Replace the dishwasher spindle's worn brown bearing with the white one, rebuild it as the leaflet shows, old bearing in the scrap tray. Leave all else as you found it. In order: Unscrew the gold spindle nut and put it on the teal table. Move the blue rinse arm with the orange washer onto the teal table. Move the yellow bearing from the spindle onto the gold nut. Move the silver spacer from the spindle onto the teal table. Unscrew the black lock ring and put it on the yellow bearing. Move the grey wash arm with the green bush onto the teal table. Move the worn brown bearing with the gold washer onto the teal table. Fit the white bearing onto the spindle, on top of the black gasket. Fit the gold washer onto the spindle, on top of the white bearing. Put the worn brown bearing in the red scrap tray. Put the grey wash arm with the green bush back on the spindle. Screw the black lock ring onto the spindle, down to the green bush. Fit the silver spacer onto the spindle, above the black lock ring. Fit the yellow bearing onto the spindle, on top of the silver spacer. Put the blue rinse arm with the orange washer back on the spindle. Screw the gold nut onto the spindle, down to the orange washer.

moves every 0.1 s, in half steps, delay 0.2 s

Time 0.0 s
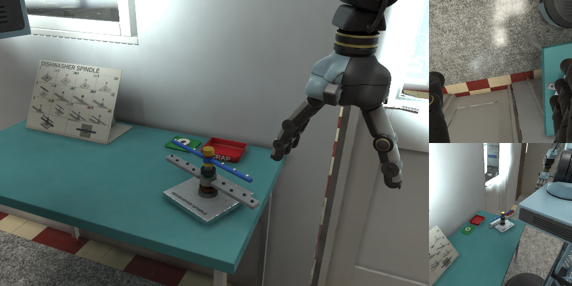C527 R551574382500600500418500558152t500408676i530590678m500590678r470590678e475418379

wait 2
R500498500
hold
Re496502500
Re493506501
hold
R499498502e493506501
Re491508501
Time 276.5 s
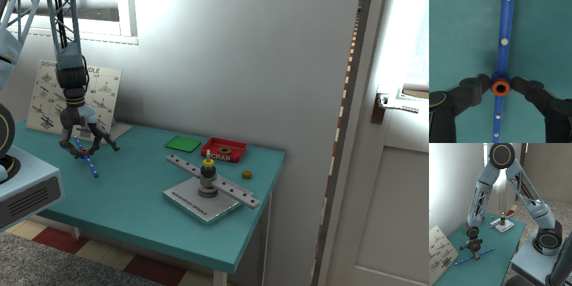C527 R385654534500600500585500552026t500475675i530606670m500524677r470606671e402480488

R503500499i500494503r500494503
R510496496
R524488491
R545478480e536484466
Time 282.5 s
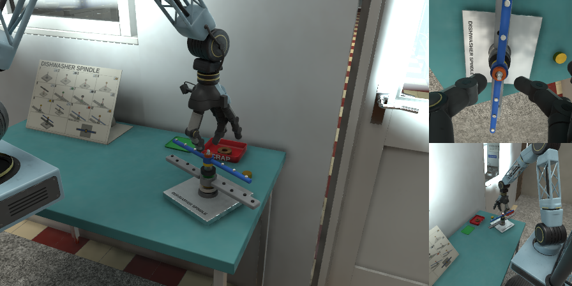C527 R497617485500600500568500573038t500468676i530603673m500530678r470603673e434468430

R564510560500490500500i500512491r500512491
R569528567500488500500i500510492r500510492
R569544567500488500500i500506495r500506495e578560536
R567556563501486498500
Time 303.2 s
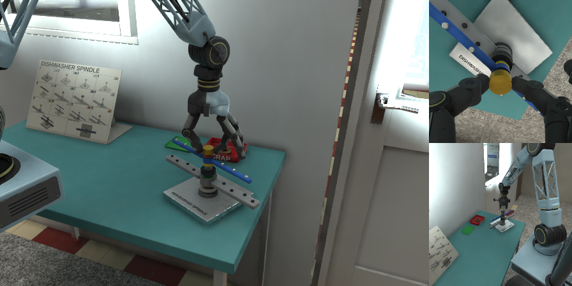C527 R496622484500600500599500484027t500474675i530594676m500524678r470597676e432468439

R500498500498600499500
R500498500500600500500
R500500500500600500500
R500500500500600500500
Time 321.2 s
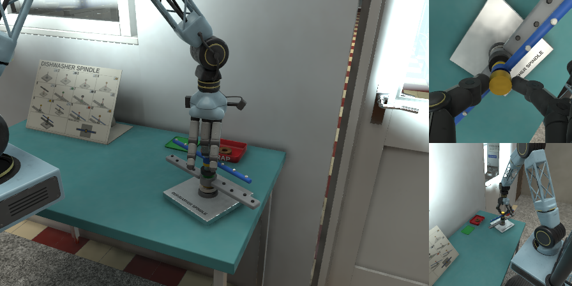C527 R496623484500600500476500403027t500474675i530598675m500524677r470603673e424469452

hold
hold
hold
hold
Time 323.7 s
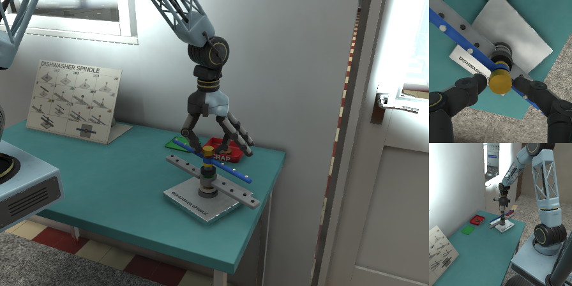C527 R496622484500600500600500498037t500469675i530621660m500529678r470618663e432468438

R501500498500398500500i500501499
R500500500500400500500i500501499r500503497
R499498502500400500500r500503497e525508463
R500500500500398500500r500503497
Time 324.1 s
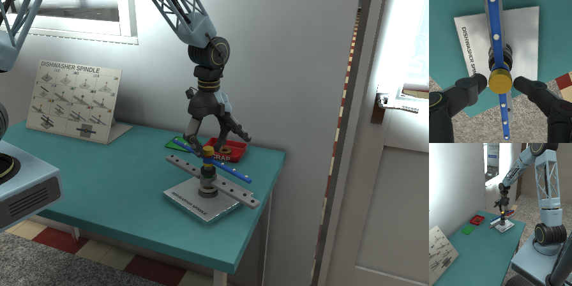C527 R496622484500600500581500558037t500469675i530624658m500529678r470621660e436469432

R503502499499398502500i500502498r500503497
R500500500499398502500r500503497
R500498500500400500500r500503497
R500500500502398501500r500503497
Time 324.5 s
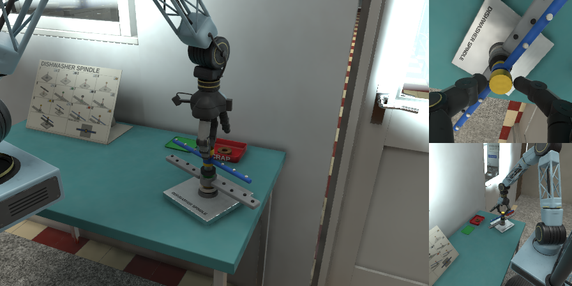C527 R496622484500600499514501599037t500469675i530623659m500529678r470619662e441471425

R500500500502396501500r500506494
R500500500500396500500e530520454
R498500499500394500500i500503497
R500500500500394500500
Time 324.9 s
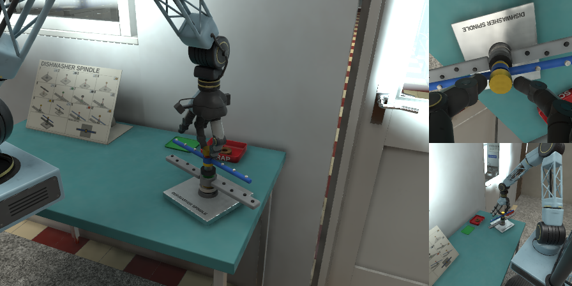C527 R496622484500600500444500583037t500469675i530623659m500529678r470618663e445473418

R500502500500396500500
R499502502500398500500
R500500500500424500500
R500500500500462500500
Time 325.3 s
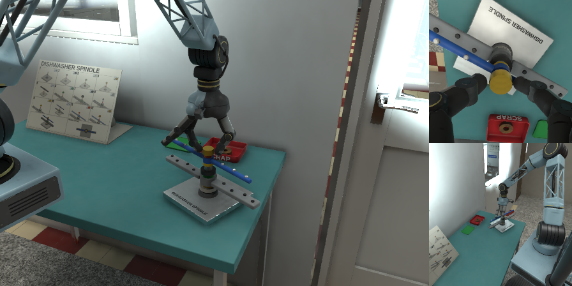C527 R496622484500600500403500523037t500469675i530622659m500529678r470619662e452478409

hold
hold
hold
hold
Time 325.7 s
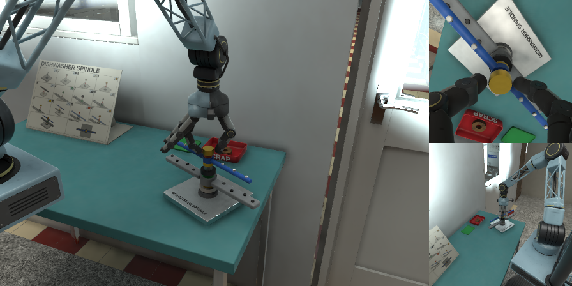C527 R496622484500600499400500496037t500469675i530622659m500529678r470619662e455480405

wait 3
Rt500501500i500502498m500499500
Rt500504500m500496500
R500500500500502500500
Rt500504500m500496500
Rt500504500m500501500
R500500500500508500500t500503499m500495498
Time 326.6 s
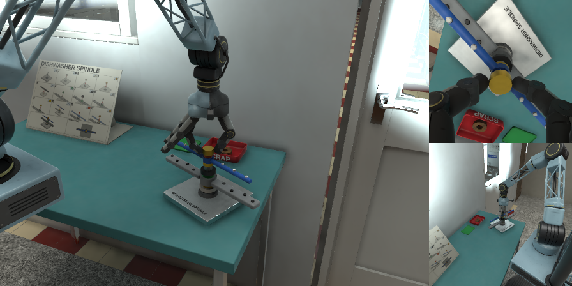C527 R496622484500600500400500498031t500472675i530621660m500526678r470619662e454480405

R500500500500540500500t500509497i500499500m500483495r500502498
R497500501500578500500t500516494i500496503m500473489r500499501e481482529
R499500502500600500500t500517494i500493506m500472489r500495504
R500500500500606500500t500519493i500494504m500472489r500494504
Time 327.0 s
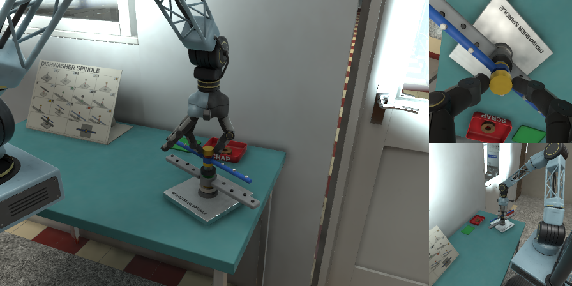C527 R496623484500600500401500516028t500473675i530619662m500525677r470618663e454479406

R500500500500606500500i500496503m500473489r500494505
R500500500500606500500i500496503r500494504
R500500500500606500500i500494504r500492505
R500498500500604500500i500497502
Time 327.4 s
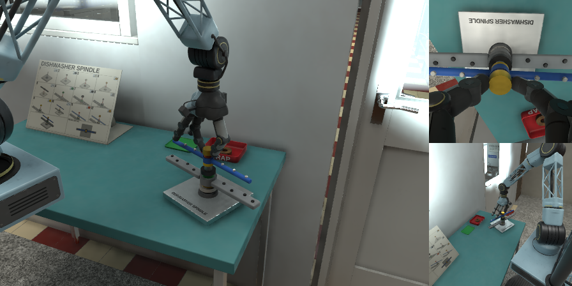C527 R496623484500600500438500579027t500474675i530611668m500523677r470611668e448475415

R500500500500602500500
R500500500500600500500i500499500r500496502e478490532
R500498500498602499500
R500500500498602499500i500497501r500496502
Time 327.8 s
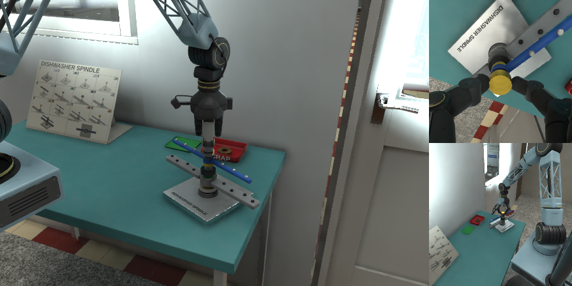C527 R496623484500600500498500600027t500474675i530607671m500524677r470604672e442471423

R500500500500602500500i500495503r500496502
R500498500500600500500i500494503
R500500500500602500500i500494503r500497501
R500500500500602500500e482494527
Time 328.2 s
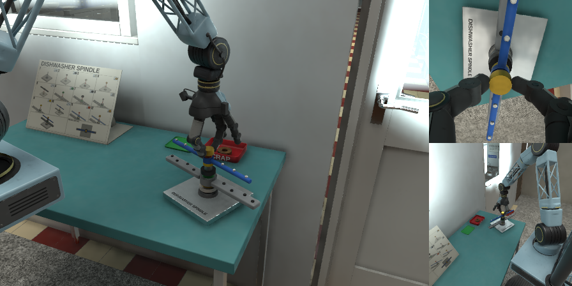C527 R496623484500600500572500570027t500474675i530603672m500524677r470600674e438470430

R500498500500602500500i500496502r500498501
R500500500500600500500i500496501r500497501
R500500500498602499500
R500498500498602499500
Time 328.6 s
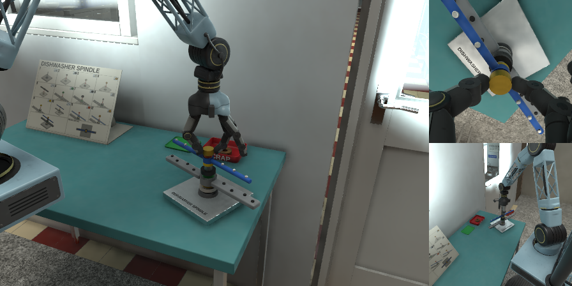C527 R496623484500600501600500505027t500474675i530598675m500524677r470597676e434469436

R500500500500602500500e482498527
R500500500500602500500
R500498500500602500500
R500500500498602499500
